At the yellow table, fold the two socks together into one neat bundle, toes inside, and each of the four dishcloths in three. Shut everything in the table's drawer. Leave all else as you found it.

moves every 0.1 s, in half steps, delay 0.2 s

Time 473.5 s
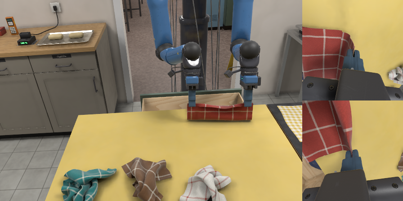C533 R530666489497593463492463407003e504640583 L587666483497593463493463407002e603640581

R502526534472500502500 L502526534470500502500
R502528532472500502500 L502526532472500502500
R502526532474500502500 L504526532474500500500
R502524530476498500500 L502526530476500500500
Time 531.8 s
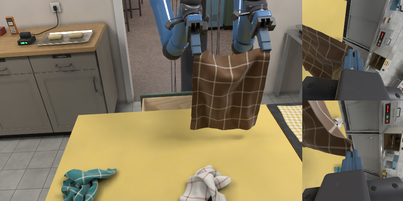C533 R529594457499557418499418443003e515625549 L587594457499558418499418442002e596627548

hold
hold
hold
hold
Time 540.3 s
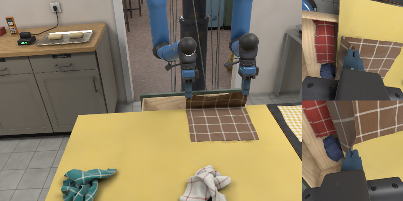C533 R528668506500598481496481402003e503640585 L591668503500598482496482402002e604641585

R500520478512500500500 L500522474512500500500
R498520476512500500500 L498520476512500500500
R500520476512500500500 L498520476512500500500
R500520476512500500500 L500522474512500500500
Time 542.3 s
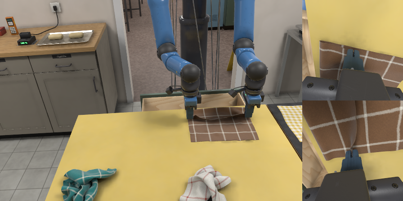C533 R527682490500599510496510401003e508633561 L591683486500599510496510401002e601633559

hold
R500498498500500500512 L500500500500500500508
hold
R500498498500500500511 L500498498500500500523
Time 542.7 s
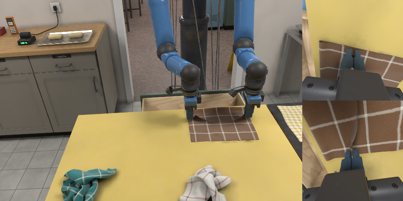C533 R527683490500599510496510401012e508633561 L591683486500599510496510401006e601633559

hold
R500498496500500500505 L500498498500500500525
R500494496 L500494496
R500488494498500500500 L498488494498500500500
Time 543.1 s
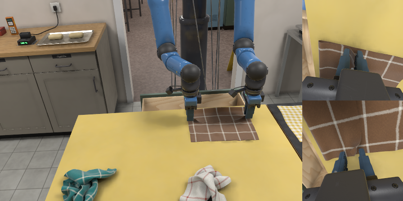C533 R527682489500599510496510401028e508633560 L591683486500599510496510401023e601633559

R500476494494500500500 L498476494496500500500
R500466494494500500503 L498466494494500500503
R502466496494500500500 L500466496494500500500
R502474496 L500476498496500500500
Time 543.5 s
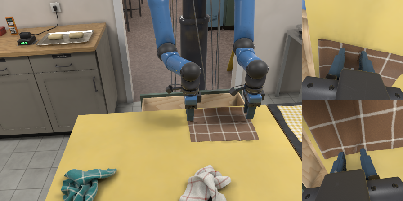C533 R527679488500600508496508400033e508632560 L590680485500600509496509400033e601632558

R500488498498500500500 L500488498
hold
hold
hold
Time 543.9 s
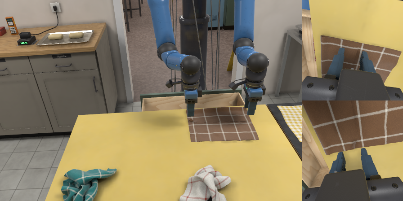C533 R528674487501600505496505400036e508632560 L590674484500600506496506400036e601632558

R502498486 L498498486
R502496470 L494496470498500500500
R504496456498500500500 L492498454
R504500446498500500497 L490500446498500500497
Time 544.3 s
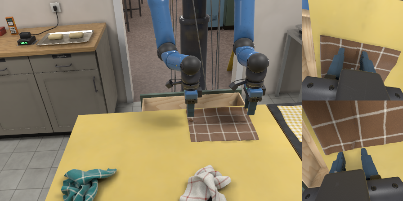C533 R528674486501600505496505400036e508632559 L590674483500600506496506400036e601632557

R504498442498500500500 L490498444498500500497
R504498444 L492498446498500500500
R504502446 L494500446498500500497
R504506448 L494506448
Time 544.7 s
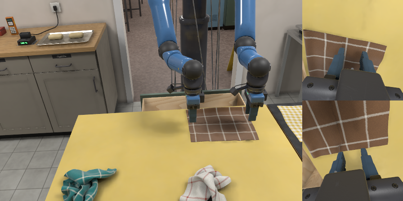C533 R529674474501600504496504400033e510626549 L588674471500600505496505400036e599626547

R502516448 L494516450
R502526450 L494526454
R502524462498500500500 L496526464
R500518474 L498518476
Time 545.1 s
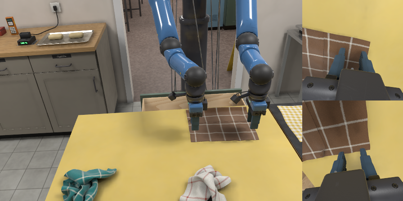C533 R529677461500600504496504400033e512615535 L586677459501600504496504400033e597615534

R500508488 L500508490
L500500498
hold
hold
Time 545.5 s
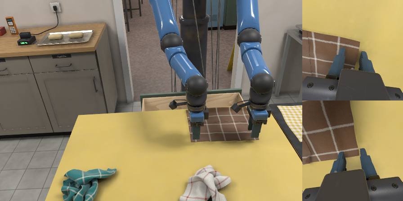C533 R529680456500600504496504400033e512611532 L586680454500600504496504400033e597612530

R500506500 L500506500
R500514498 L502512498
R500516498 L502516498
R500516500 L502518498
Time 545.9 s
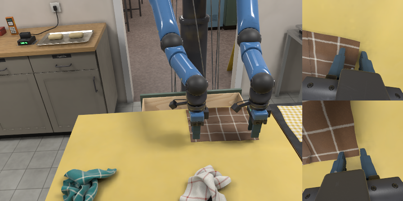C533 R529680456500600503496503400033e512611532 L586681454500600504496504400033e597612530

R500516502 L502516498
R500514500 L502512500
R500510500 L500510502
R500508500 L500508500
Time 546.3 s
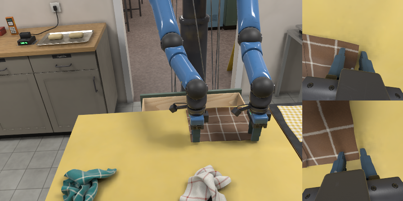C533 R529685456500600503496503400033e513610531 L586685453500600504496504400033e597610529

hold
R500502500
hold
hold
